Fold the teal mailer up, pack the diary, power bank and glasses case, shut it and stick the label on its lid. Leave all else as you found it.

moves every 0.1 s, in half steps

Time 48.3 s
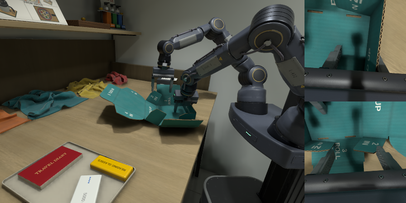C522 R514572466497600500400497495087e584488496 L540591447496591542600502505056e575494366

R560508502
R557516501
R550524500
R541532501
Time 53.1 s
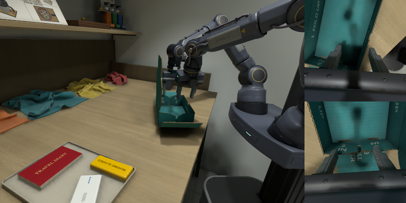C522 R529576465501600500400501497074e590483499 L538565425496596526596497527056e591481358

L488482434481450490500
L488484434482450492500
L488486436484450491500
L490484435484450491500
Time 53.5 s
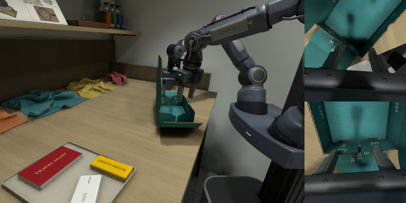C522 R529576465501600500400501497074e590483499 L535561411496599512579496562056e595477359

L490486430485450492500
L491488423485448492500
L491492414489446492500
L491496407493448495500
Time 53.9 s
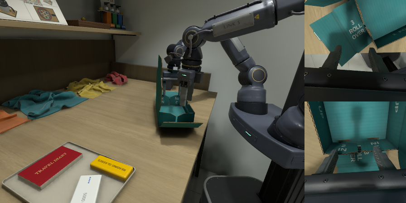C522 R529576465501600500400501497074e590483499 L533559393499600501548499588056e598476358

L490502396496448497500
L489506390497448499500
L490512383499446498500
L490520392500450500500
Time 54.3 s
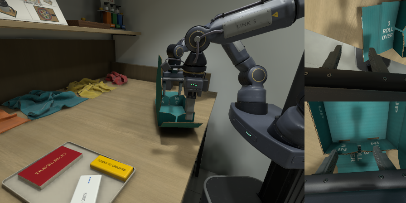C522 R529576465501600500400501497074e590483499 L530561369500600500509500600056e601475352

L494550429498464501500
L497580472498484501500
L498596496500494500500
L501592506
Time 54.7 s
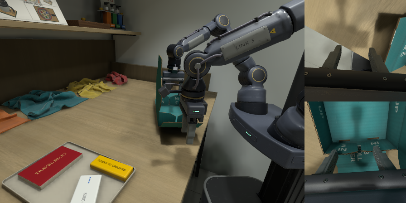C522 R529576465501600500400501497074e590483499 L529579363500600500497500600056e596479350

L504556507
hold
hold
hold
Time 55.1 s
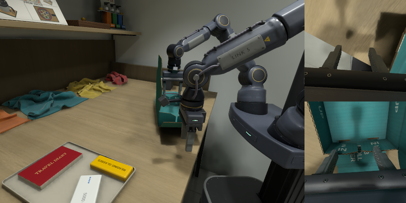C522 R529576465501600500400501497074e590483499 L530583363500600500497500600056e593481350

L499482523
L498464547
L498454556
L499452557
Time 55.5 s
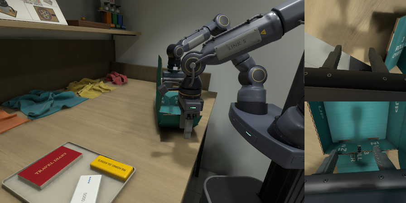C522 R529576465501600500400501497074e590483499 L529576372500600500497500600056e595479353

L500454564
L499458571e500496521
L500466577
L499476582
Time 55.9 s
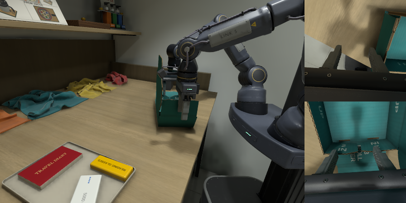C522 R529576465501600500400501497074e590483499 L529567388500600500497500600056e595478358

L499492587
L498506585
L499522582
L499538571
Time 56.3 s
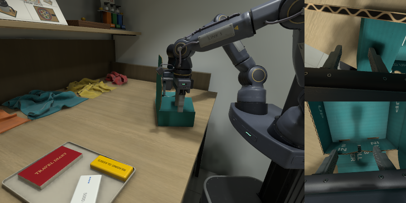C522 R529576466501600500400501497074e590483499 L528570406500600499497501600055e590480368

L500556550501502502500
L501570522
L502576492
L503574471
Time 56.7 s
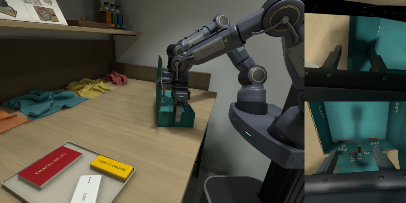C522 R529576465501600500400501497073e590483499 L528585409500600500498500600057e584484373

L502546474
L502516487
hold
L501500497
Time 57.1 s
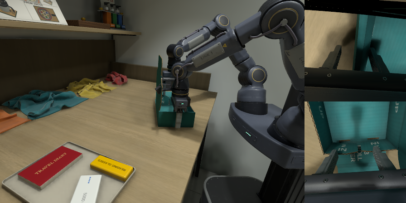C522 R529576465501600500400501497073e590483499 L528589407500600500498500600057e583486372

L501500497500500500460
L501498502500500500460
L500498504500500500460
hold
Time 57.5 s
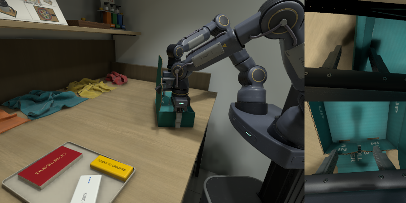C522 R529576465501600500400501497073e590483499 L528589408500600500498500600053e582486372

hold
L501498497498500501460
L502500490497500499467
hold
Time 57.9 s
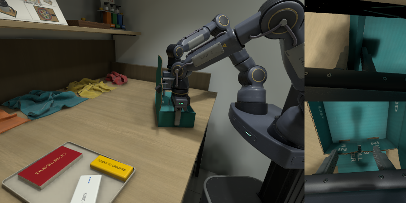C522 R528576465501600499400501497073e590483499 L528588408500600502498498600022e582486372

L501502493496500500500
hold
hold
R497512504501500502500 L501502502
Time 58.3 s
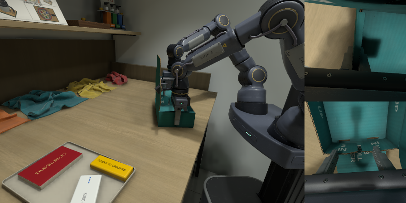C522 R528576465500600500400500497072e590483499 L528588407500600500497500600009e583486372

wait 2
L501508502
L501514502
L501520502
L501526502
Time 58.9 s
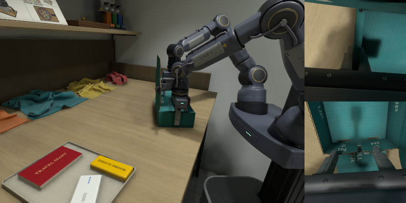C522 R528576465500600500400500497072e590483499 L528589407500600500497500600009e582486372

L501530502
L502532504
L504528503
L504524503
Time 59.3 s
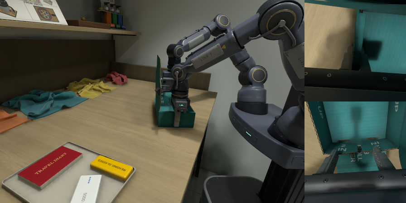C522 R528576465500600500400500497072e590483499 L528590407499600499497501600009e582487373

hold
hold
R498464513501508502484
R497422524501518502500 L504518503
R498422530501534502500
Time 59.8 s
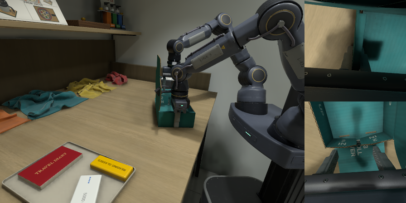C522 R528568468500600500400500504072e594481499 L528591407499600499497501600009e582487373

R501456536500548500500
R502478538500554500500
R502486538500554500500
R504490537500552500500
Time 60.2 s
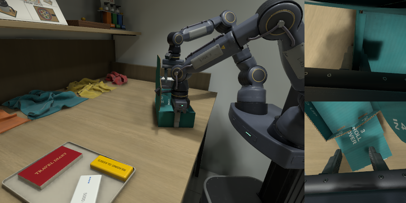C522 R528561475500600500407500537056e599478500 L528591407499600499497501600009e582487373

R503492539500554500500
R501494540500554500500
R501496545500554500500
R500496550500554500500
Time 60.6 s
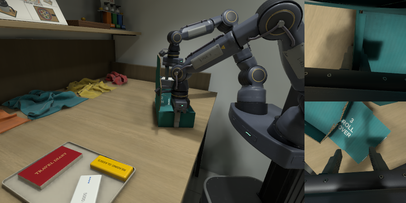C522 R528560483500600500429500571056e601477501 L528591407499600499497501600009e582487373

R496498556500554500500
R494502565500552500500
R492504570500552500500
R489510574500554500500
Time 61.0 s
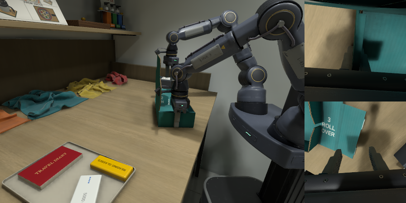C522 R527560499500600500468500595056e602477502 L528591407499600499497501600009e582487373

R490520571500552500500
R493548547500536500500
R496580522500520500500
R499594503503508501500
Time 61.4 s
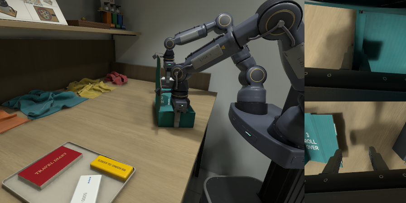C522 R525571510500600499496501600056e597481505 L528591407499600499497501600009e582487373

R502588495
R503556494
R503518496
hold
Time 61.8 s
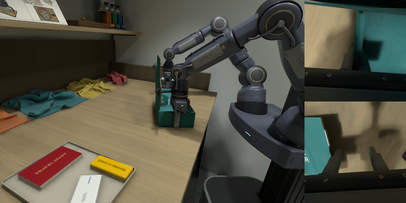C522 R525584509500600500497500600056e592484505 L528591407499600499497501600009e582487373

hold
R501480477
R501462454
R500452441497500499500
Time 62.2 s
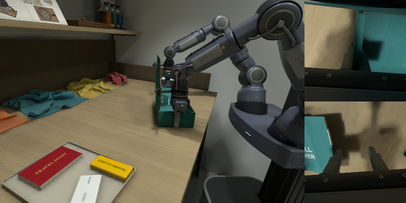C522 R525581506500600501497499600055e594482503 L528591407499600499497501600009e582487373

R501454438
R502456431500500500500
R502458424
R504466418
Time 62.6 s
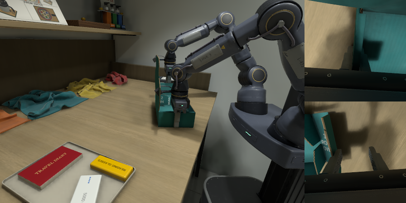C522 R526569491500600500497500600056e597479499 L528591407499600499497501600009e582487373

R504476414
R503494408
R505512407
R506524413
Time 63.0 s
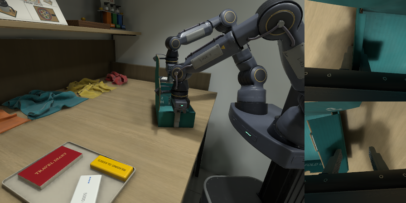C522 R526567475500600500497500600056e595478492 L528591407499600499497501600009e582487373

R504538427
R503554446
R504570473
R503578505e466526504
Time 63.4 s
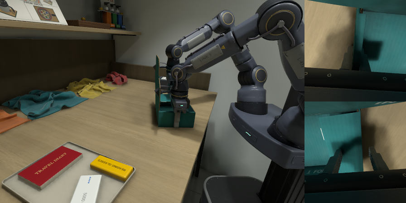C522 R526578462500600500497500600056e589480487 L528591407499600499497501600009e582487373

R501574527
R501546522
R501518511
hold
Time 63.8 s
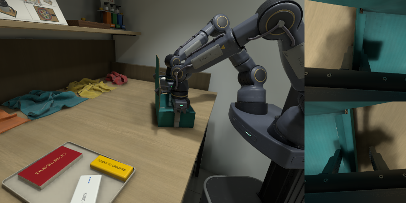C522 R526589465500600499497501600057e585484489 L528591407499600499497501600009e582487373

hold
R502498499500500500460
R503496496500500500460
R503496496500500500460
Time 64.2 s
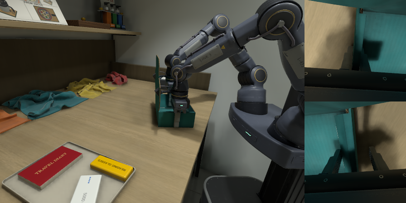C522 R526588465500600499497501600054e585484489 L528591407499600499497501600009e582487373

hold
R501500502500500500460
R499500507503500501466
R500500509
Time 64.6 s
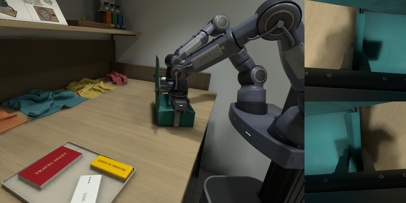C522 R526588464500600498497502600023e586484489 L528591408499600500497500600009e581487373

hold
hold
hold
hold
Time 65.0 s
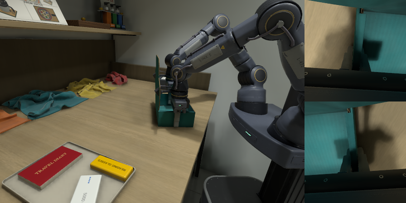C522 R526588465500600500497500600009e586484489 L528591408499600500497500600009e581487373

hold
hold
R500508496500500500497
R500514496
R500520496498500501497
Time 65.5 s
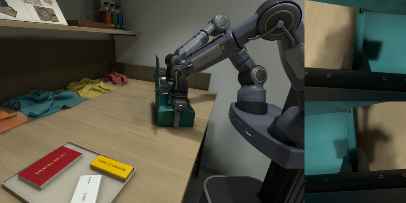C522 R526588465500600501497499600009e586484488 L528591408499600500497500600009e581487373

R500526496
R502530495
R502530495
hold
